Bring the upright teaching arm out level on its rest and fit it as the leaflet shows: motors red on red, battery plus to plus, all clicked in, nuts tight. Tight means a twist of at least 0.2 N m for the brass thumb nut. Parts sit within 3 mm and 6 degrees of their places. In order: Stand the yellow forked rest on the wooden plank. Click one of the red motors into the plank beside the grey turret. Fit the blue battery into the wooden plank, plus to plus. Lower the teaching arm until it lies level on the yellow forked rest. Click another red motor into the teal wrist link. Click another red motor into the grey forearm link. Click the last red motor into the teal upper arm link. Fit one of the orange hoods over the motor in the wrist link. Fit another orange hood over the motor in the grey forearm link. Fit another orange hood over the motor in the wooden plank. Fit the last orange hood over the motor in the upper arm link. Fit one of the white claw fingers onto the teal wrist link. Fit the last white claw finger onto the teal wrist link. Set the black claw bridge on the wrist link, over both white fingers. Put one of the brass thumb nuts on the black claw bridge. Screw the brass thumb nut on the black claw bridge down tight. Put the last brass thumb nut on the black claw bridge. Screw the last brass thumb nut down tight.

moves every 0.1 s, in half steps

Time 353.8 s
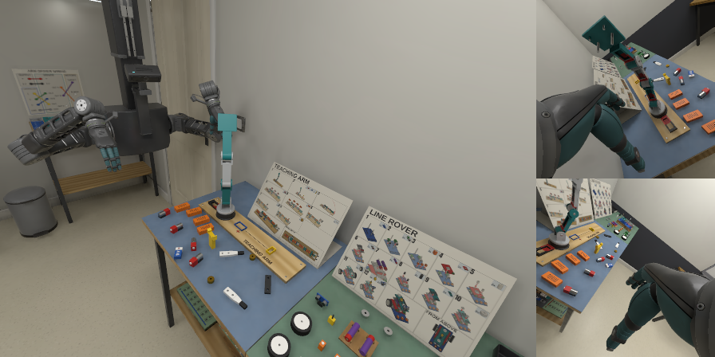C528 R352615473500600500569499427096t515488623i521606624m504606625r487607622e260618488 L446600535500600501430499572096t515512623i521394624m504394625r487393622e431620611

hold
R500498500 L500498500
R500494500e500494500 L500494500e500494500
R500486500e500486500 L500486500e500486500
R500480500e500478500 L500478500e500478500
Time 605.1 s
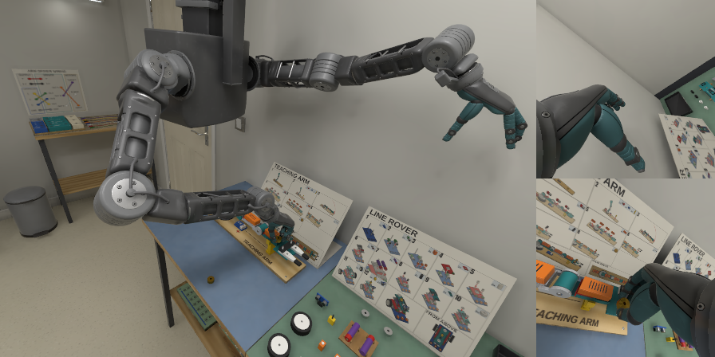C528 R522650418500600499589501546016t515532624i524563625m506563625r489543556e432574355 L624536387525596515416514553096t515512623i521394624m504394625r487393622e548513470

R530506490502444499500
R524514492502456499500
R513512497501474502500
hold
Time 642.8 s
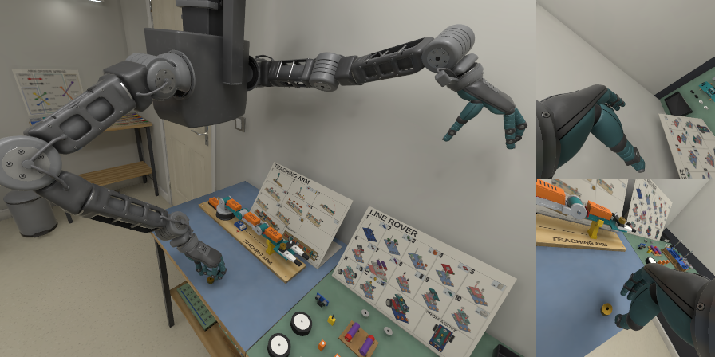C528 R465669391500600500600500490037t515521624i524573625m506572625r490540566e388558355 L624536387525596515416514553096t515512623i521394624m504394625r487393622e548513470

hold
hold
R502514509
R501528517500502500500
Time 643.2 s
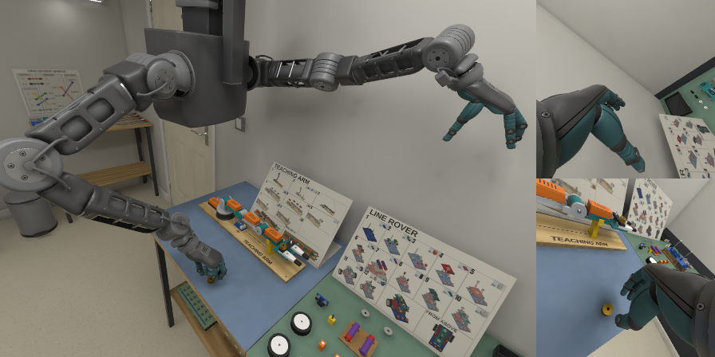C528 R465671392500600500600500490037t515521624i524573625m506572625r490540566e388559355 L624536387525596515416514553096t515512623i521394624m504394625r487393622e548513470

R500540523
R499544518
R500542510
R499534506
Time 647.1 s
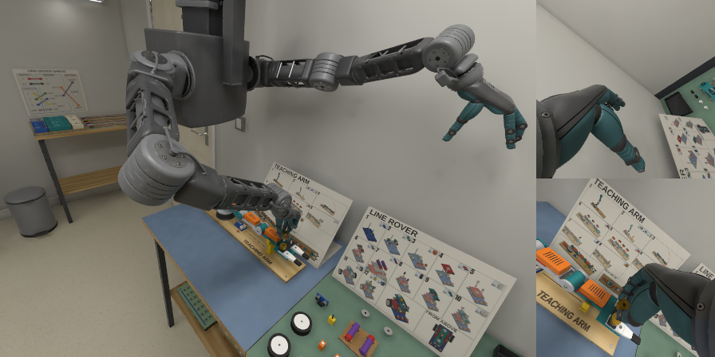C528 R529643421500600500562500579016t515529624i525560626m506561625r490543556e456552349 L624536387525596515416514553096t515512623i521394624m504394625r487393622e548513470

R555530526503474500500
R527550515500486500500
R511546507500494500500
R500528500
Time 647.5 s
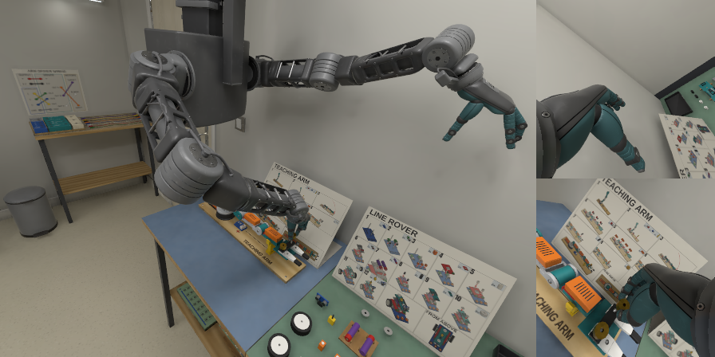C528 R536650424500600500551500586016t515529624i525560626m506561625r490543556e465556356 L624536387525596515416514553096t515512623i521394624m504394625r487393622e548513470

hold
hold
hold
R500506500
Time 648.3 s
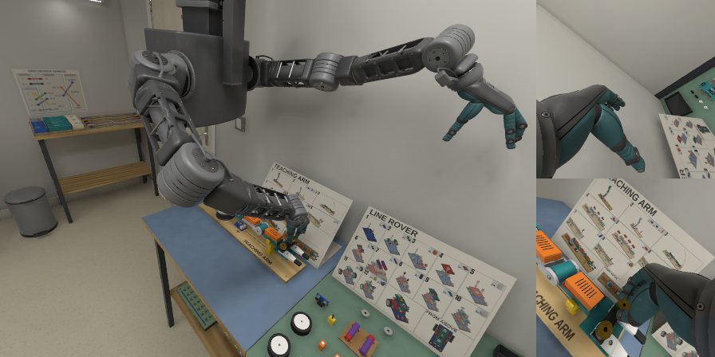C528 R536654425500600500551500586016t515529624i525560626m506561625r490543556e465559357 L624536387525596515416514553096t515512623i521394624m504394625r487393622e548513470

R500508500
hold
hold
Rt501509498i498494498m500495499r500501500
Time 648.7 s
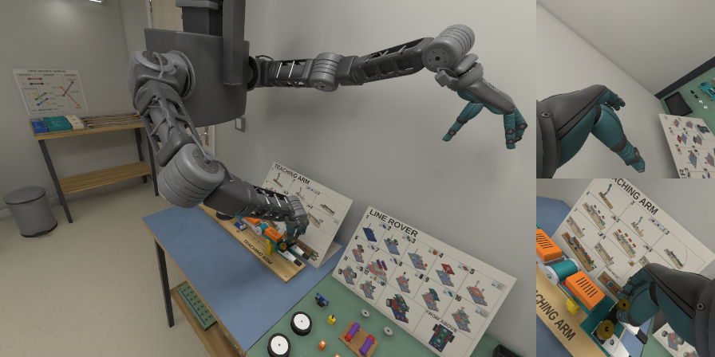C528 R536654425500600500551500586016t515529624i525560626m506561625r490543556e465559357 L624536387525596515416514553096t515512623i521394624m504394625r487393622e548513470

hold
hold
R499504498t501510497m500496498
R499506498
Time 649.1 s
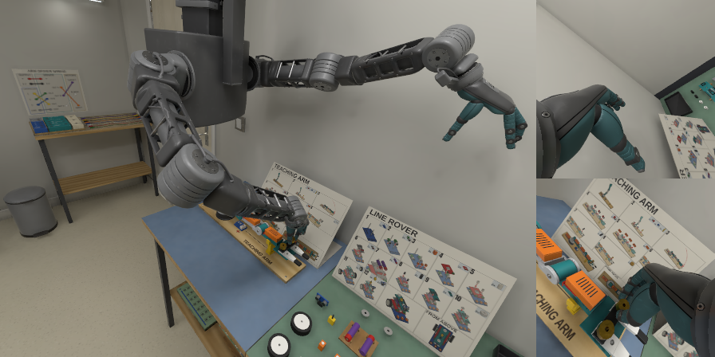C528 R536655425500600501551500586017t515529624i524560626m506560625r490544556e465559357 L624536387525596515416514553096t515512623i521394624m504394625r487393622e548513470

R500506500
hold
Rt501513497m500495498
Rt501514497i499493498
R500504497500502500500t501515496m499494498
R500502497500516500500
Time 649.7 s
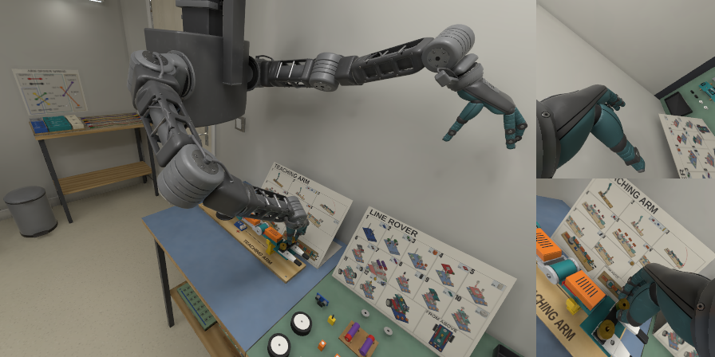C528 R536655425500600501552500586016t515529624i525560626m506560625r490544556e465560358 L624536387525596515416514553096t515512623i521394624m504394625r487393622e548513470

R499502498497530500500
R500502500497542500500i498492497e477514493
R500502500499548498500
R500502500500552500500
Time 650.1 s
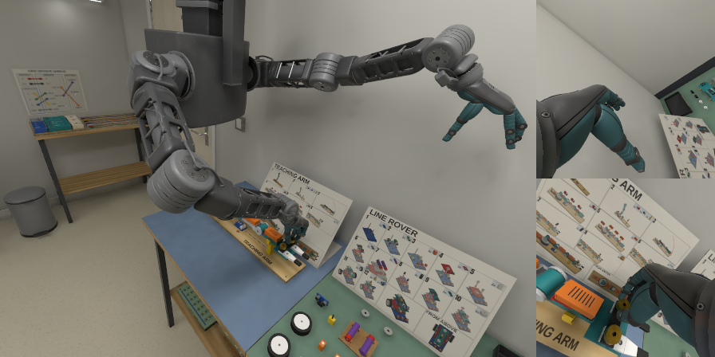C528 R536655425500600500575500566016t515530624i525560625m505560625r490544556e460562356 L624536387525596515416514553096t515512623i521394624m504394625r487393622e548513470

R500502500500552500500
R500502500500562500500
R500502500499582498500
R500502497499586498500
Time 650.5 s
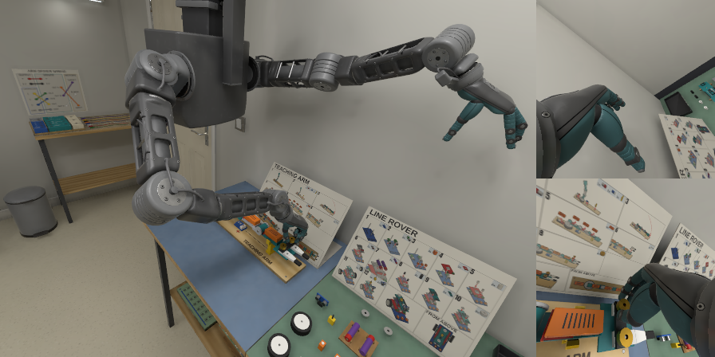C528 R536655424500600500597500523016t514530624i525560625m505560625r490544556e448577361 L624536387525596515416514553096t515512623i521394624m504394625r487393622e548513470

R500500497499556498500
hold
Rt503513497i498493498
Rt502510497i498494498m501496498
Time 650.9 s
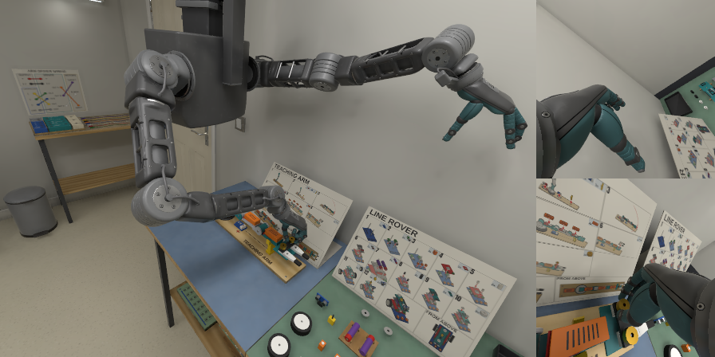C528 R536655424501600500600499507016t515529624i525560625m505560625r490544556e444583366 L624536387525596515416514553096t515512623i521394624m504394625r487393622e548513470

Rt501507499i499496499m500498499
Rt500502500i500499500m500499500
Rt500499500i500501500m499501500
Rt500497500i500503500m500504500
Rt500494500i500508500m500509500r500499501
Rt500483499i501520499m500519500r500498505
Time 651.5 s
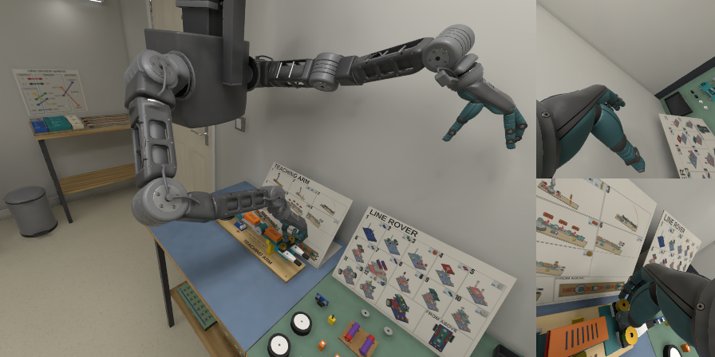C528 R536655424501600500600500507024t515525625i525564626m505564625r490543556e444583366 L624536387525596515416514553096t515512623i521394624m504394625r487393622e548513470

Rt500488500i499517500m500515500r500497507
Rt500493500i499509500m501509500r500498507
Rr500499505
Rt500501500
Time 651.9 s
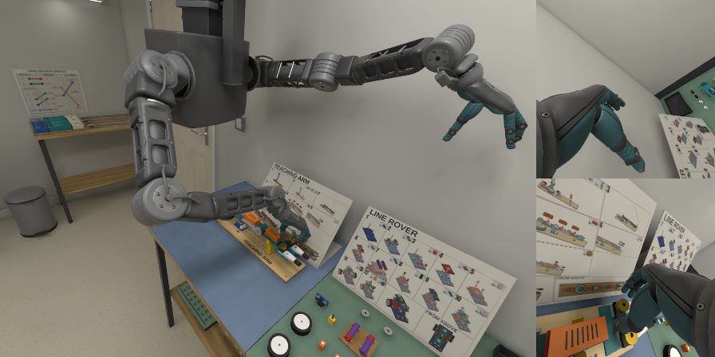C528 R536655424501600500600500507051t515513624i524580626m506579626r490540564e444583366 L624536387525596515416514553096t515512623i521394624m504394625r487393622e548513470

hold
R503500500r500500501
R506500501
R510500503
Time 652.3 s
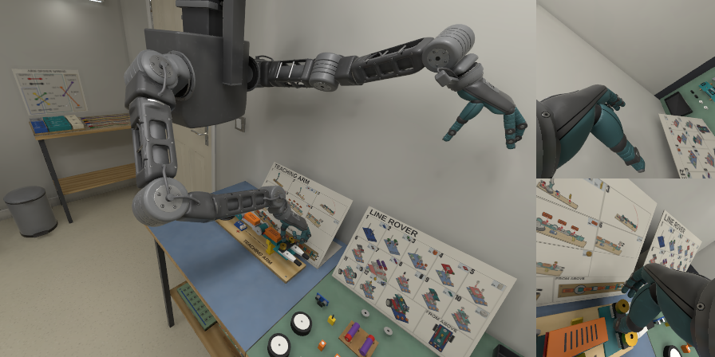C528 R537655424500600500600500507050t515514624i524580626m506579626r490540566e444583366 L624536387525596515416514553096t515512623i521394624m504394625r487393622e548513470

R508500504
R507498502
R504498502
hold
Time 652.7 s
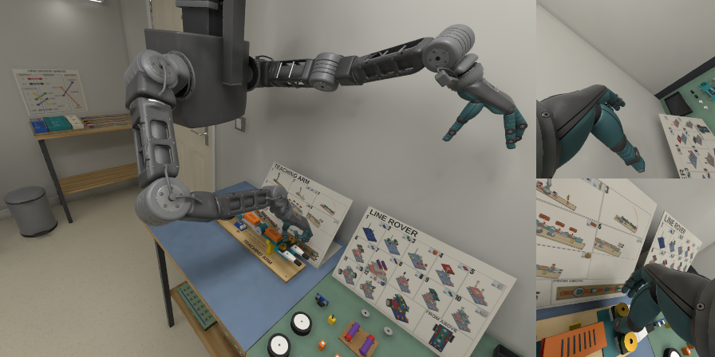C528 R538655425501600500600499507050t515514624i524580626m506579626r490540566e445583366 L624536387525596515416514553096t515512623i521394624m504394625r487393622e548513470

hold
hold
hold
R515502513
R531504527
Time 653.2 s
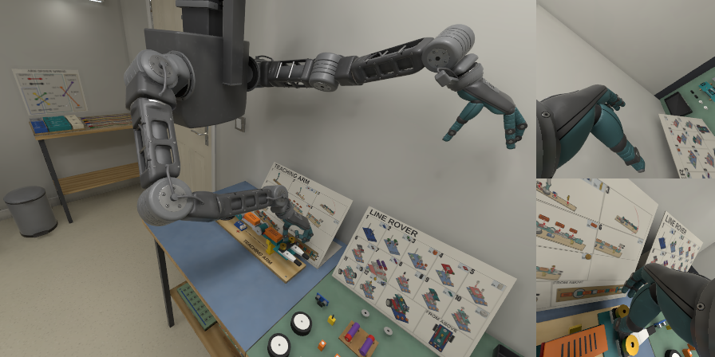C528 R540655426500600500600500507052t514513624i524580626m506579626r490540566e446584367 L624536386525596515416514553096t515512623i521394624m504394625r487393622e548513470

R541502527
R541498511t501504500
R536498485500500500500t500505500
R527498469t498506500
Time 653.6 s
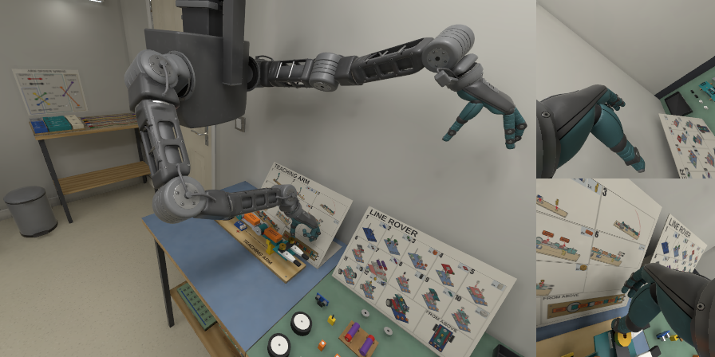C528 R546655429500600500600500507053t517512625i524580626m506579626r490540566e452584371 L624536387525596515416514553096t515512623i521394624m504394625r487393622e548513470

R509500460t497505500
R489502460e486484475
R472502471t495499500
R462504487t495495500
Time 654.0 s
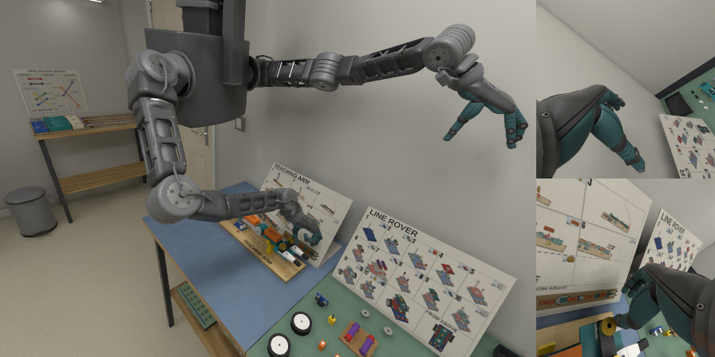C528 R545655421501600500600499507043t514522624i524580626m506579626r490540566e451582368 L624536386525596515416514553096t515512623i521394624m504394625r487393622e548513470

R461504512t497493500
R469504529t500490500
R488504540t504490500
R506502544t507493500
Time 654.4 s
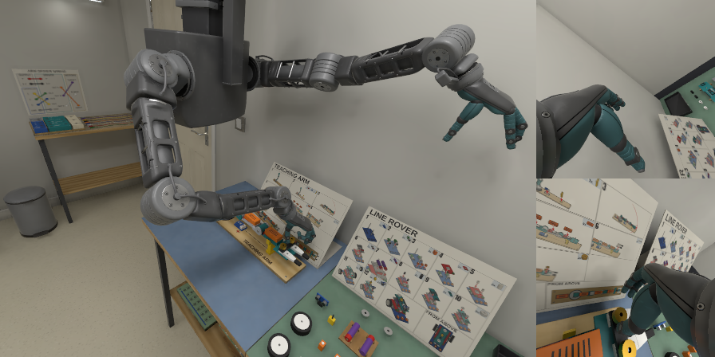C528 R541656426500600500600500507056t508509623i524580626m506579626r490540566e448583368 L624536386525596515416514553096t515512623i521394624m504394625r487393622e548513470

R524500532t509499501
R535498516t508505501
R536498487t505508501
R525498470t501508500
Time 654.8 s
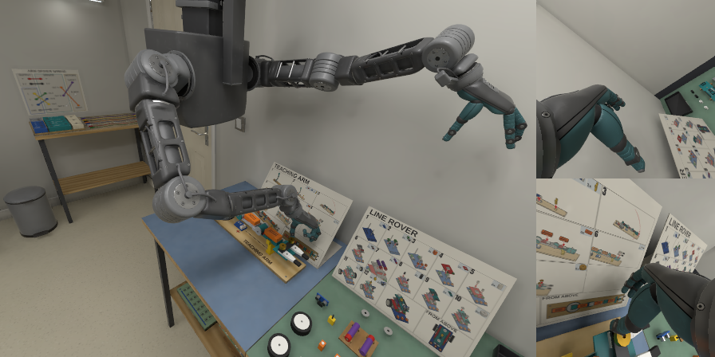C528 R547655428500600500600500507053t521511625i524580626m506579626r490540566e452584372 L624536387525596515416514553096t515512623i521394624m504394625r487393622e548513470

R506500462t498506500
R489502460t495504500
R474502470t493500500e478488474
R462504484t492496500
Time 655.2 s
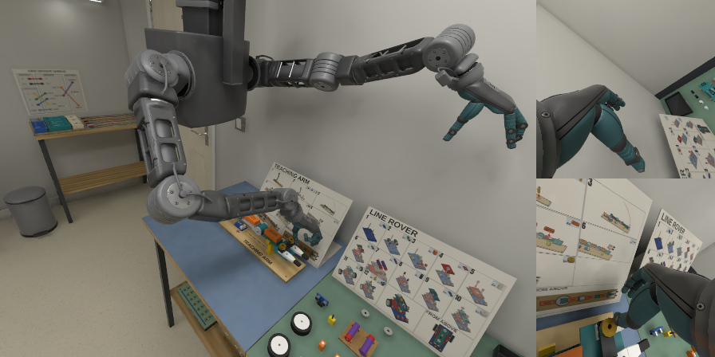C528 R546655422501600500600499507042t519523624i524580626m506579626r490540566e450582368 L624536387525596515416514553096t515512623i521394624m504394625r487393622e548513470

R461506508t494492500
R466506528t497489501
R485504542t501488501
R503504543t504491501
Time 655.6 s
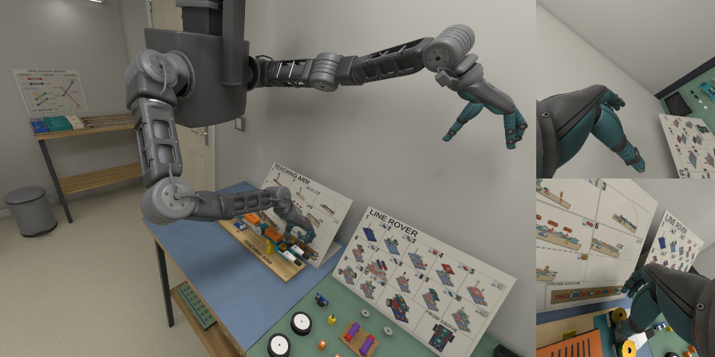C528 R541656426500600500600500507055t508509624i524580626m506579626r490540566e448583368 L624536386525596515416514553096t515512623i521394624m504394625r487393622e548513470

R523500533t507497500
R535498516t508503501
R535498490t506508501
R529498472t502512500
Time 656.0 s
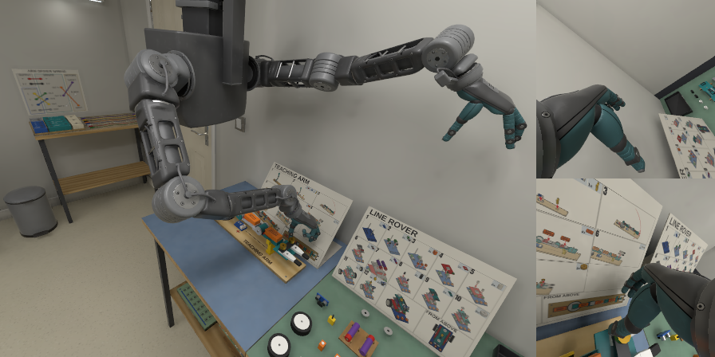C528 R547656428500600500600500507059t521506625i524580626m506579626r490540566e452584372 L624536387525596515416514553096t515512623i521394624m504394625r487393622e548513470

R509500460t498512500
R493500458t494509499
R473502468t492504500e478488474
R462504487t492498500
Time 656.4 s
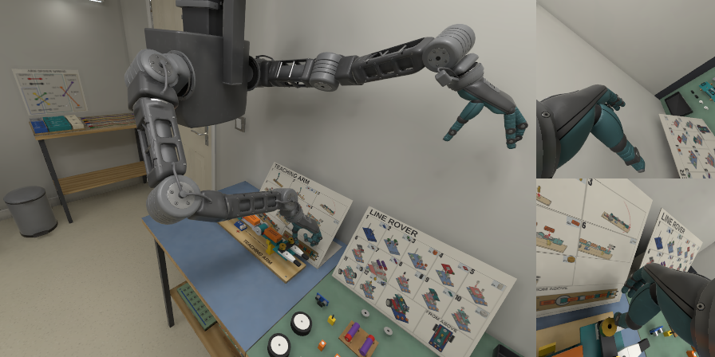C528 R546655421501600500600499507041t517524623i524580626m506579626r490540566e450582368 L624536387525596515416514553096t515512623i521394624m504394625r487393622e548513470

R462506509t494494500
R468506527t497490501
R483506541t501488501
R500504546t505488501
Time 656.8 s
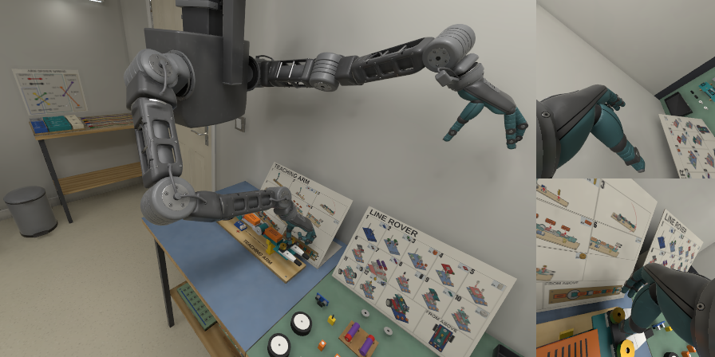C528 R541656425500600499600500507053t504512623i524580626m506579626r490540566e448583368 L624536386525596515416514553096t515512623i521394624m504394625r487393622e548513470

R521500537t510494501
R534498521t513502501
R538498493t510508501
R529498472t504511501
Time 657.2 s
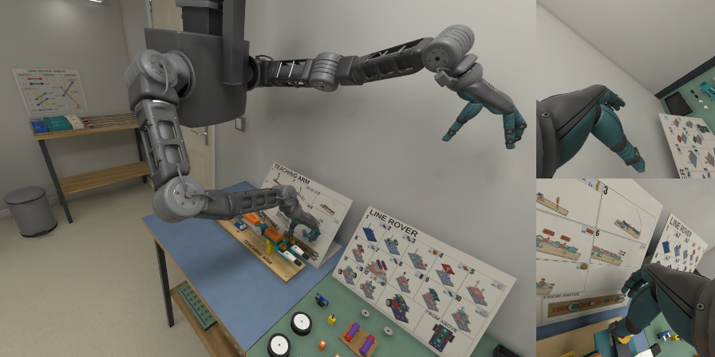C528 R546656429500600500600500507060t520505624i524580626m506579626r490540566e452584372 L624536387525596515416514553096t515512623i521394624m504394625r487393622e548513470

R509498460t499512500
R491500459t495509500
R474502470t493504500
R463504485t491498500e474494480
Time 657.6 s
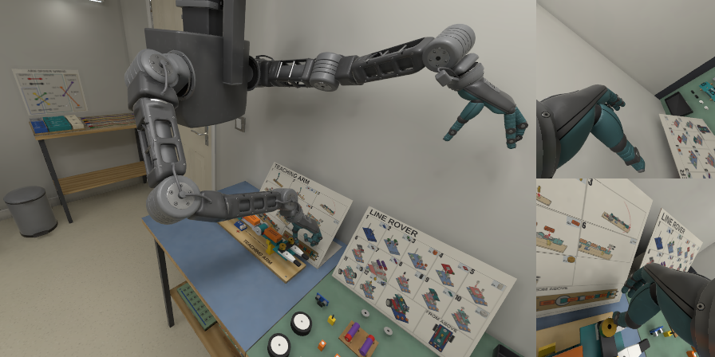C528 R546655422501600500600499507042t521523624i524580626m506579626r490540566e450583369 L624536387525596515416514553096t515512623i521394624m504394625r487393622e548513470

R461506508t492493500e479500489
R465506527t495488501
R482508542t500485502
R498506547t505483502
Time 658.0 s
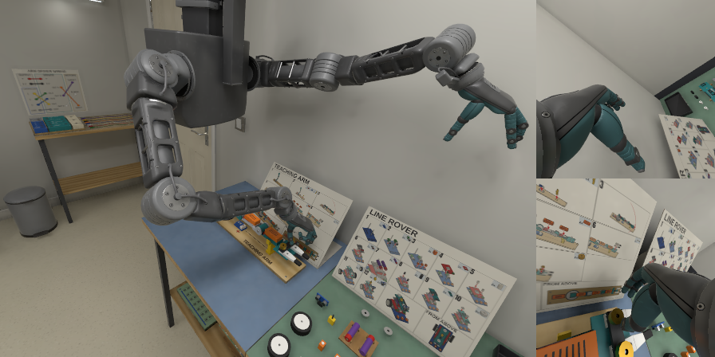C528 R542656424500600499600500507049t502515623i524580626m506579626r490540566e448583368 L624536386525596515416514553096t515512623i521394624m504394625r487393622e548513470

R516504541t512487502
R530500525t516497501
R539498498t514507501
R535498473t507511500
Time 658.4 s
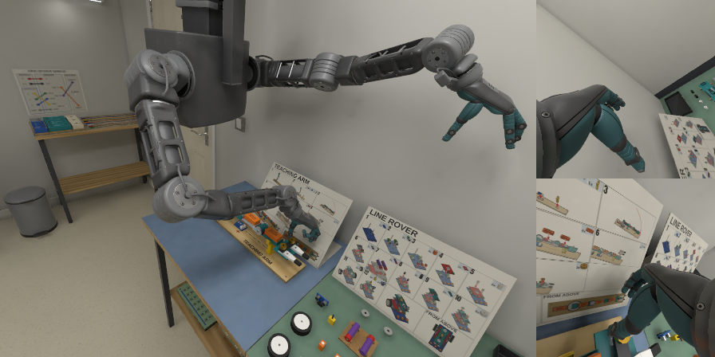C528 R547656428500600500600500507062t522503624i524580626m506579626r490540566e452584372 L624536387525596515416514553096t515512623i521394624m504394625r487393622e548513470

R515498458t501513500
R493500452t497511500
R468502459t495506500e471486469
R452504477t492500501
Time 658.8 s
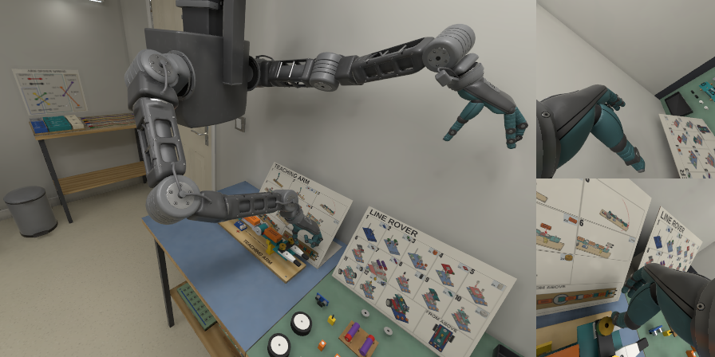C528 R546655420501600500600499507041t522524623i524580626m506579626r490540566e450582368 L624536387525596515416514553096t515512623i521394624m504394625r487393622e548513470

R449504512t492495501
R453504537t493492501
R468502537t497488501
Rt504484502
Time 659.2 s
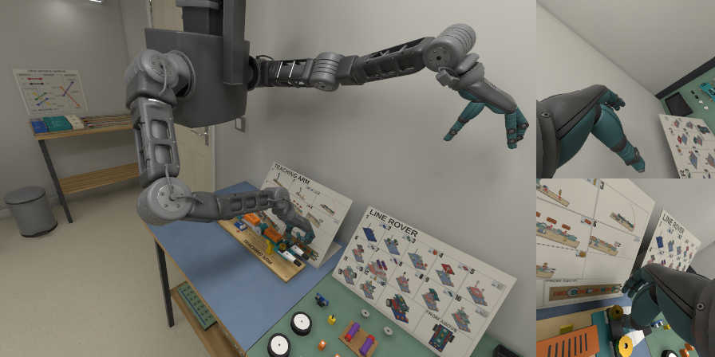C528 R539655424500600500600500507045t508519624i524580626m506579626r490540566e445583367 L624536386525596515416514553096t515512623i521394624m504394625r487393622e548513470

Rt510482502
Rt505495500
R500500497t502502500
hold
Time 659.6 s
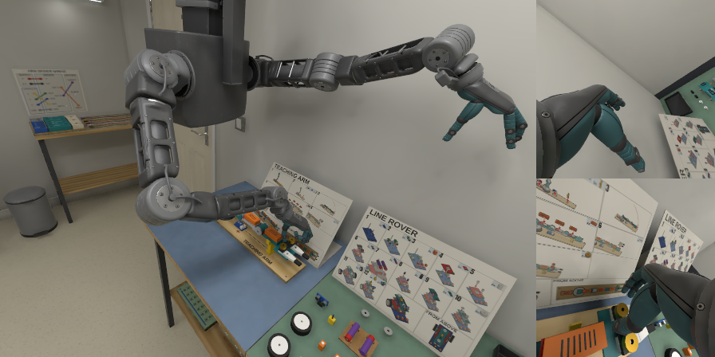C528 R538656425500600500600500507054t515511625i524580626m506579626r490540566e445584367 L624536387525596515416514553096t515512623i521394624m504394625r487393622e548513470

R497502500t500503500
R499502498t500502500
hold
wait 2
R497500500t500505500i500495500m500495500
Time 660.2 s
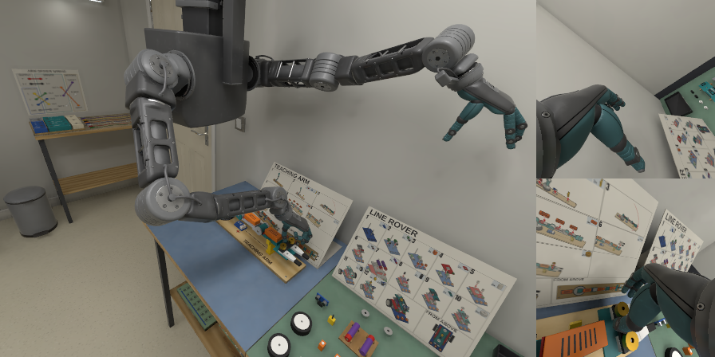C528 R538656424500600500600500507051t515514625i524580626m506579626r490540566e445584367 L624536387525596515416514553096t515512623i521394624m504394625r487393622e548513470

R494498499500494500500
R494494499500476500500t500505500i500494500m500494500
R494488499500454500500t500504500i500494500m500494500
R496486501500436500500t500504500e537436453
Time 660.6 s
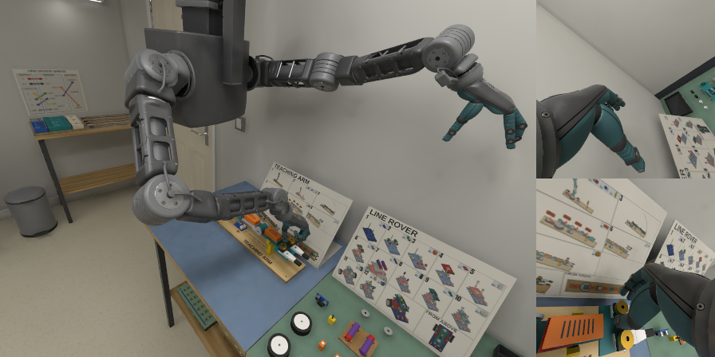C528 R537655425500600500597500523038t515520625i524573626m506572626r490540566e446580363 L624536387525596515416514553096t515512623i521394624m504394625r487393622e548513470

R496488501501426502500t500501500i500499500m500499500e555420453
R499488498501424502500t500506499i499497499m500497499r500500499e569412462
R499492498503432500500t500502500i500499500m500500499r499500500
R499496498503440500500r500500501
